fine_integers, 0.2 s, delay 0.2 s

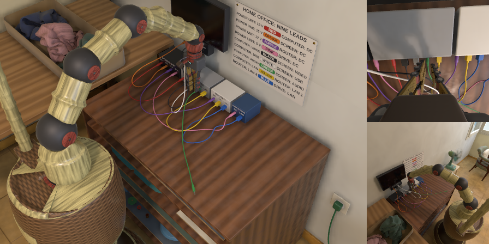R 741 105 761, 0 -1 -100, -2 -100 1, 15. Base. Camera -301 -990 2063, 46 53 -71, 73 -68 -2
74053,10474,76066,31336,-239,-69,1539,0,0,0

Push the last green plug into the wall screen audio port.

69421,5941,78606,31018,-4396,68,4440,1,-4,1
